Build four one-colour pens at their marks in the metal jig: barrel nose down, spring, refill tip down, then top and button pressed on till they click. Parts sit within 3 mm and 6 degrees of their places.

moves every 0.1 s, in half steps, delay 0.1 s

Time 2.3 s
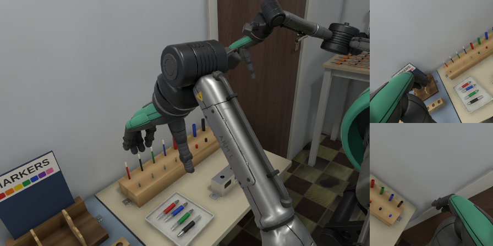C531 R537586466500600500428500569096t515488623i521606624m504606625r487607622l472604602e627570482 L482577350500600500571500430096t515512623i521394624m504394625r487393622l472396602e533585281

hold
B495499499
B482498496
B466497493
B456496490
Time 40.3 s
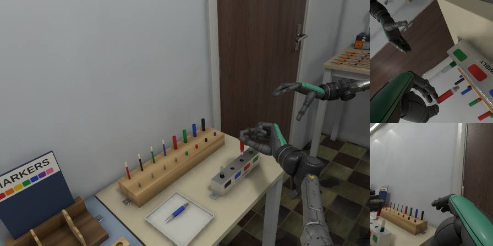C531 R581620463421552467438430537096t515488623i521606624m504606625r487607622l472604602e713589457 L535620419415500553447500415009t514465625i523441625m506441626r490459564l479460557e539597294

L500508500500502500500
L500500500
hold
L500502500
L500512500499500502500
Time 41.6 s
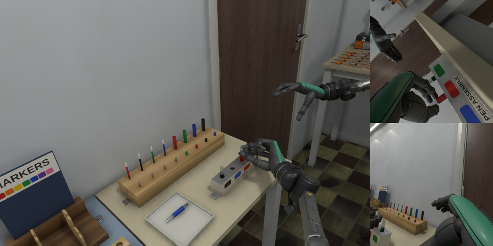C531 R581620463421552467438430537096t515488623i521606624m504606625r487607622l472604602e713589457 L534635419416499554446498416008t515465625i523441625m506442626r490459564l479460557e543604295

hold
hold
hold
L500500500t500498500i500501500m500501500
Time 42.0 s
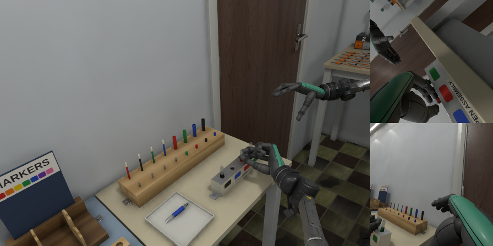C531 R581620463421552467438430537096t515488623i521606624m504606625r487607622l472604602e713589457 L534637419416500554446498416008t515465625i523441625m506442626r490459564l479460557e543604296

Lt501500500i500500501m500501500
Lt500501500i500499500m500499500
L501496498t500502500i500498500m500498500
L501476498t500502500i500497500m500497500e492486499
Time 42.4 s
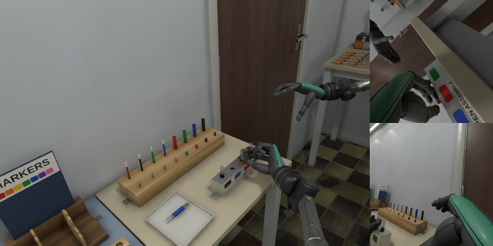C531 R581620463421552467438430537096t515488623i521606624m504606625r487607622l472604602e713589457 L534637419416500554446498416011t515466625i523440626m506441626r490459564l479460557e543604296

L500456500i500498500e486478497
L498444499501498498500t500501499i500500499r500500501l500500501
L493442495500496494500m500500499r500500502
L476452485502488482500l500500501
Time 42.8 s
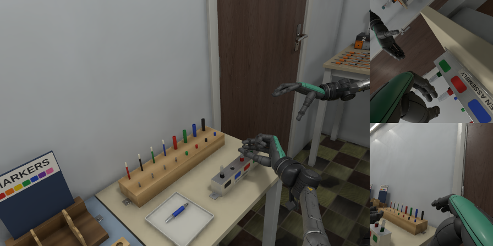C531 R581620463421552467438430537096t515488623i521606624m504606625r487607622l472604602e713589457 L534628418415500553447499415014t515468625i523439625m506438626r490459564l479460558e541601295

L458466475503480467500l500500501
L447482469505474457500t500499500
L442490465503470455500
L439494464502468452500
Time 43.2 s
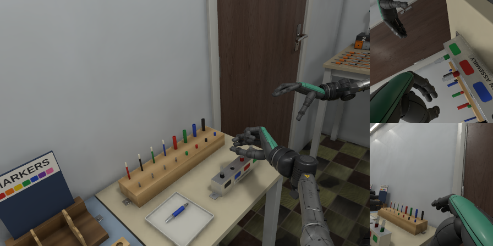C531 R581620463421552467438430537096t515488623i521606624m504606625r487607622l472604602e713589457 L525622412411521540462513409014t515468624i523439625m506439625r490459566l478460559e539594291

L437494463505468451500
L435496462505468451500
L435496462505470451500
L435496462503470450500
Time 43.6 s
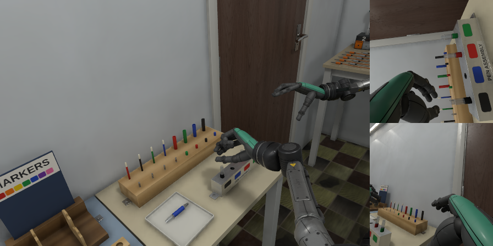C531 R581620463421552467438430537096t515488623i521606624m504606625r487607622l472604602e713589457 L512623403417552522491525404013t515467624i523439625m506439625r490459566l478460559e537587287

L435498462503470450500
L435498462502468452500
L434498460504468453500
L434498460505470451500
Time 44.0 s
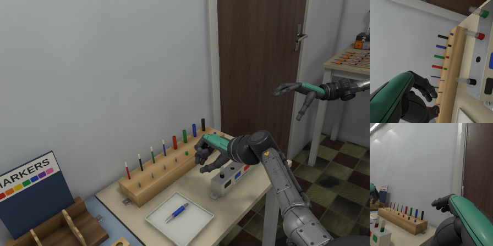C531 R581620463421552467438430537096t515488623i521606624m504606625r487607622l472604602e713589457 L499623395438578507522525406013t515467624i523439625m506439625r490459566l478460559e536579284

L433500462503470450500
L431500461503470450500
L433506462505470451500
L436522460504470453500e493502513
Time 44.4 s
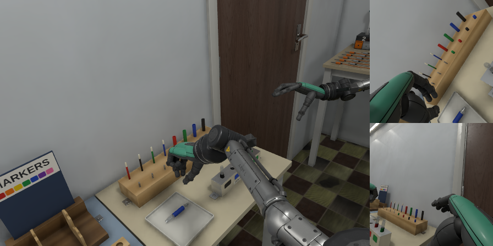C531 R581620463421552467438430537096t515488623i521606624m504606625r487607622l472604602e713589457 L483625384474597499553513416013t515467624i523439625m506439625r490459566l478460559e535575284

L440542464503472455500e490512522
L454566473503480467500
L472584482501488479500
L489578490499494491500
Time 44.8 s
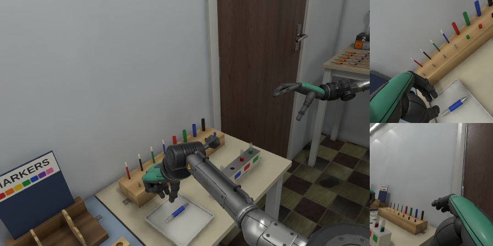C531 R581620463421552467438430537096t515488623i521606624m504606625r487607622l472604602e713589457 L475635379499600499566500425013t515467624i523439625m506439625r490459566l478460559e534577288

L497554497
L502526501
L502508501
hold
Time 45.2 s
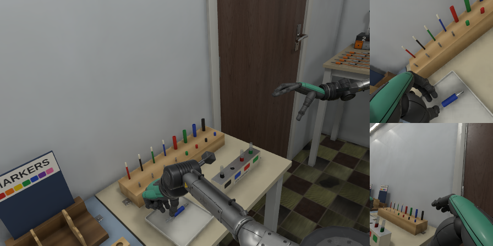C531 R581620463421552467438430537096t515488623i521606624m504606625r487607622l472604602e713589457 L474645378501600499567498426013t515467624i523439625m506439625r490459566l478460559e534582290

hold
L503514497500498500500
L505526493
L504526495
L503518499502500501500
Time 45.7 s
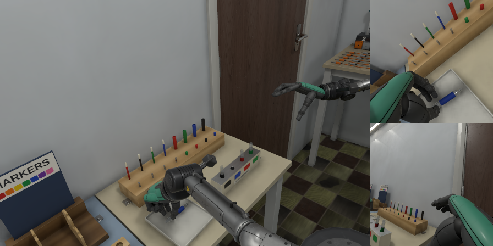C531 R581620463421552467438430537096t515488623i521606624m504606625r487607622l472604602e713589457 L475649377501600498568498427013t515467624i523439625m506439625r490459566l478460559e534583290

L502510501
L500504500
hold
hold
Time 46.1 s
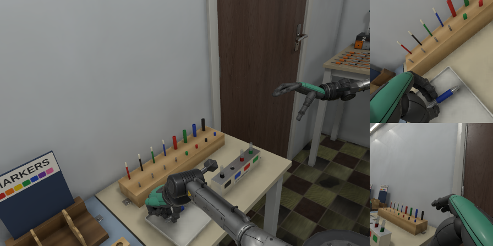C531 R582620463421552467438430537096t515488623i521606624m504606625r487607622l472604602e713589457 L475650377501600499568499427013t515467624i523439625m506439625r490459566l478460559e535583290

Lt501501500
Lt500496500i500504500m500505500
L500500500
Lt500495500i500504500m500505500
Lt501498500i500499500m500501500
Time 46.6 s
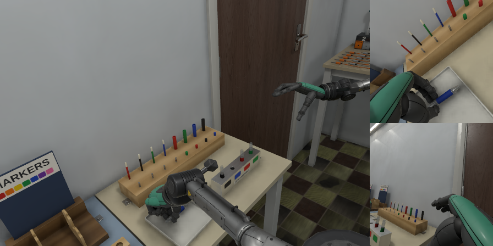C531 R582620463421552467438430537096t515488623i521606624m504606625r487607622l472604602e713589457 L475650377501600499568499427009t514466625i524442625m506442626r490459566l478460559e535583290

Lt501497499i500500499r500500499
Ll501500499
Li500501500m500501499r500500498
Lt500497499
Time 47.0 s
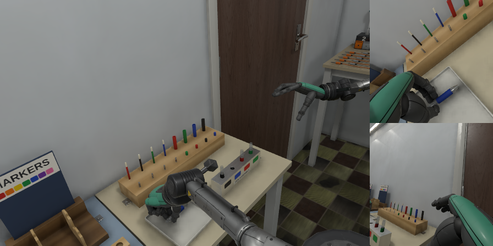C531 R581620463421552467438430537096t515488623i521606624m504606625r487607622l472604602e713589457 L475650377501600499568499427009t515466625i524441625m506442626r490459565l479460559e535583290

L498500499
L498498499
L500494500
L500488500
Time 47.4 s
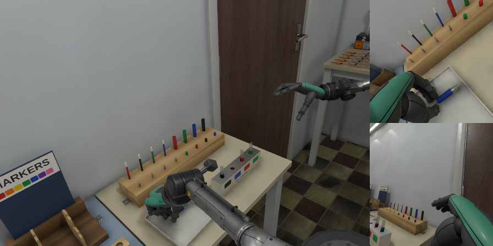C531 R581620463421552467438430537096t515488623i521606624m504606625r487607622l472604602e713589457 L475650377501600499568499427009t515466624i524441625m506442625r490459564l479460558e535583290

L500476500
L500462500
L500444500
L500426500
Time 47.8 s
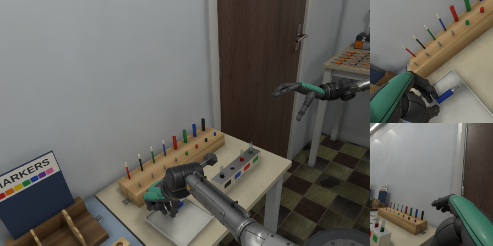C531 R581620463421552467438430537096t515488623i521606624m504606625r487607622l472604602e713589457 L475644377501600499568499427009t515466624i524441625m506442625r490459564l479460558e534581289

L502408501
L507396505499504504500
L519398511499510515500
L537416521498518529500
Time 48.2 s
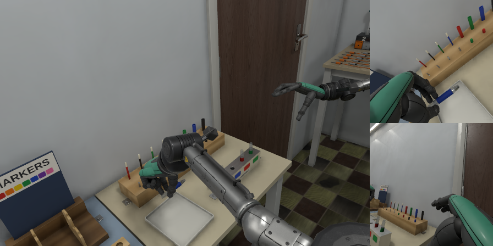C531 R581620463421552467438430537096t515488623i521606624m504606625r487607622l472604602e713589457 L476622378495600499565502424009t515466624i524441625m506442625r490459564l479460558e534574286

L550444528496524541500
L556470533496528547500
L561492532497532550500
L563502533497534550500
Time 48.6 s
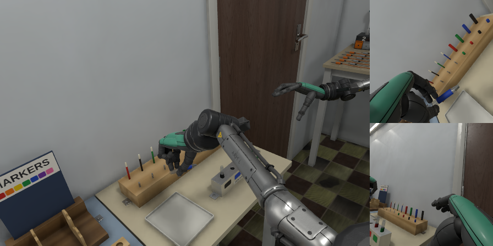C531 R582620463421552467438430537096t515488623i521606624m504606625r487607622l472604602e713589457 L485613384467594499549517414009t515466624i524441625m506442625r490459564l479460558e536571282

L563502533497532552500
L562502535497532552500
L560504534497532552500
L559504531497532552500
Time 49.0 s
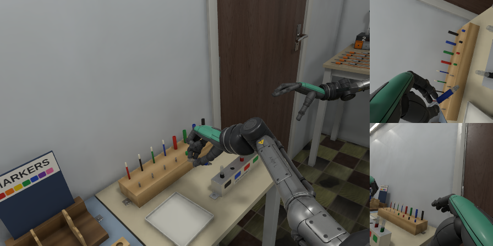C531 R581620463421552467438430537096t515488623i521606624m504606625r487607622l472604602e713589457 L497613392435575509518527405009t515466624i524441625m506442625r490459564l479460558e537571280

L559504531497532552500
L558504533497532552500
L556504533497532552500
L555504530496532554500e500526511
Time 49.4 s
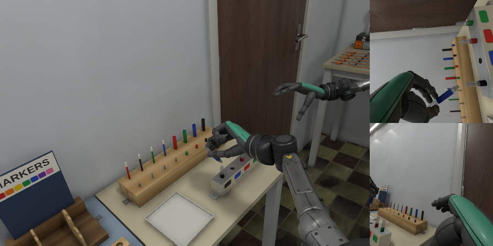C531 R581620463421552467438430537096t515488623i521606624m504606625r487607622l472604602e713589457 L510613400414543527481523405009t515466624i524441625m506442625r490459564l479460558e538578282

L555506530496532554500
L555508532497532552500
L550516528496530547500
L540526525496526541500
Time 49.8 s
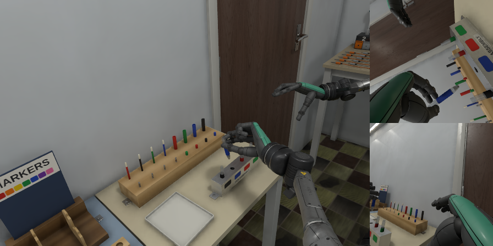C531 R581620463421552467438430537096t515488623i521606624m504606625r487607622l472604602e713589457 L521614407411514544457510410009t515466624i524441625m506442625r490459564l479460558e538583283

L528538516496518528500
L513544507500508513500
L504538501
hold
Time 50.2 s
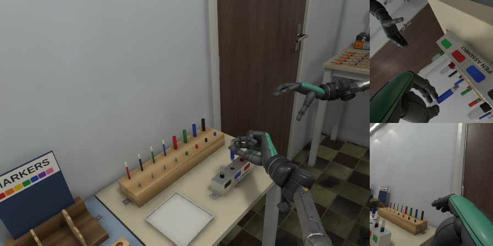C531 R581620463421552467438430537096t515488623i521606624m504606625r487607622l472604602e713589457 L525621410415500553447500415009t515466624i524441625m506442625r490459564l479460558e539589286

hold
hold
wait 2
L498500499
hold
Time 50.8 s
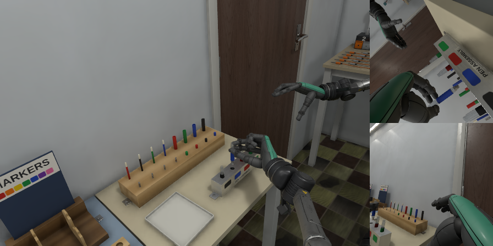C531 R581620463421552467438430537096t515488623i521606624m504606625r487607622l472604602e713589457 L525622410415500553447501415009t515466624i524441625m506442625r490459564l479460558e540591286

hold
L500498500
hold
L500500500499500502500
L500512500495500502500
L500526500491500501500
L500532500
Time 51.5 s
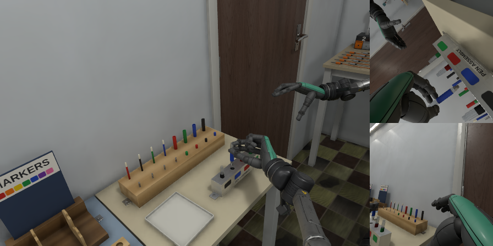C531 R581620463421552467438430537096t515488623i521606624m504606625r487607622l472604602e713589457 L525623410415500553447499415009t515466624i524441625m506442625r490459564l479460558e540591286

L500534500496500501500
L500534500
L503532499
L503532499
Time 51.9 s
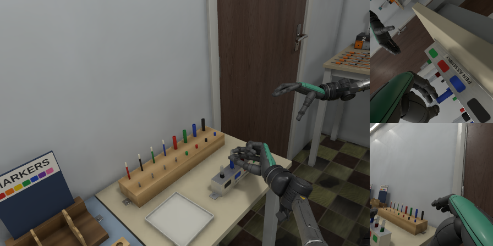C531 R581620463421552467438430537096t515488623i521606624m504606625r487607622l472604602e713589457 L525630410415501553447495416009t515466624i524441625m506442625r490459564l479460558e540594287

L500530500
L500518500
L500506500
L500500500
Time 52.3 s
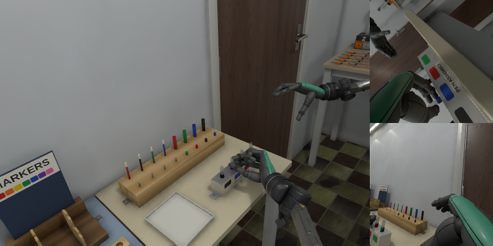C531 R581620463421552467438430537096t515488623i521606624m504606625r487607622l472604602e713589457 L525636410415501553447495416009t515466624i524441625m506442625r490459564l479460558e542597288

hold
Lt500498500l500500499
L500500500t500499500m500501500l500500499
Lt500501500i500499500m500499500l500500501
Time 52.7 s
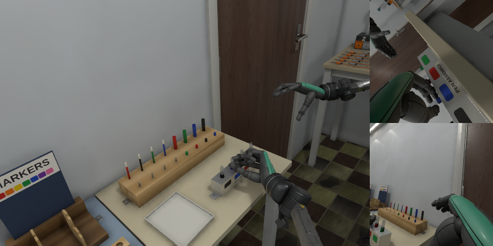C531 R581620463421552467438430537096t515488623i521606624m504606625r487607622l472604602e713589457 L525636410415502553447495416009t515466625i524441625m506442625r490459564l479460558e542597288

Lt500501500i500498500m500498500l500500501
L500496500t500502500i500497500m500497500
L500474500t500503500i500497500m500497500
L500450500t500504500i500496500m500495500r500500501
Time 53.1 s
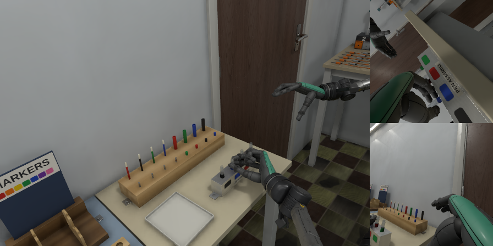C531 R581620463421552467438430537096t515488623i521606624m504606625r487607622l472604602e713589457 L525636410415502553447495416013t515468625i524439625m506440625r490459564l479460558e542597288

L500442500r500500502l500500501
L500450500
L500470500
L500488500
